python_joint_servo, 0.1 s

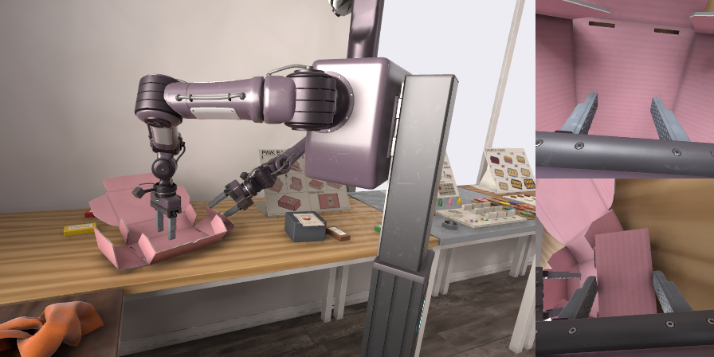R joints 75 42 -118 107 1 -28 -31, 523 -19 878, 60 52 -61, -13 -69 -71, 69. L joints 88 28 -114 73 -65 5 36, 554 186 854, 0 1 -100, 98 -18 0, 66. Torso joints 771. Base. Camera -202 769 1261, 53 -81 -23, -83 -56 6
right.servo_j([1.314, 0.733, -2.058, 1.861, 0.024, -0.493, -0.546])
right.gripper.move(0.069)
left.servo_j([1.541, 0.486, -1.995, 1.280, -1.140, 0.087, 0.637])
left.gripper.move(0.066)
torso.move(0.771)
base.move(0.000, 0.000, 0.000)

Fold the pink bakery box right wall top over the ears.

right.servo_j([1.314, 0.733, -2.059, 1.863, 0.025, -0.497, -0.548])
right.gripper.move(0.054)
left.servo_j([1.486, 0.461, -2.004, 1.230, -1.095, 0.069, 0.622])
